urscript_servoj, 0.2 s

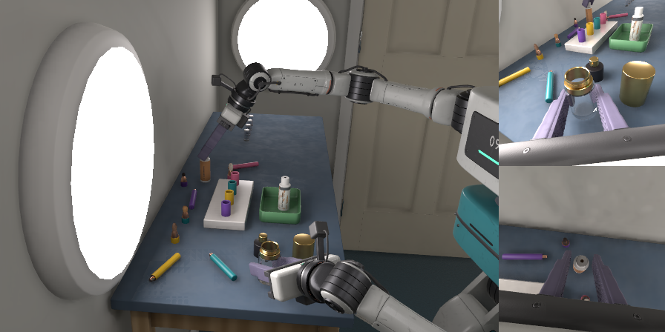R joints 90 57 -82 67 -107 67 26, 669 -487 89, 52 -12 -84, -23 -97 0, 38. L joints 40 26 -41 92 -99 51 -38, 563 -26 26, 32 -85 -42, -93 -36 0, 43. Torso joints 225. Base. Camera 703 761 590, -12 -91 -40, -99 12 2
servoj([1.5623, 0.9878, -1.4275, 1.1742, -1.8660, 1.1754, 0.4537]) # right
rq_move(180) # right
servoj([0.7019, 0.4555, -0.7189, 1.6053, -1.7341, 0.8871, -0.6625]) # left
rq_move(169) # left
set_torso([0.225])
set_base([0.000, 0.000, 0.0000])

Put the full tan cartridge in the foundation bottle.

servoj([1.5639, 0.9854, -1.4266, 1.1677, -1.8645, 1.1761, 0.4490]) # right
rq_move(188) # right
servoj([0.7018, 0.4560, -0.7186, 1.6061, -1.7339, 0.8868, -0.6621]) # left
rq_move(188) # left
set_base([0.000, 0.000, -0.0003])
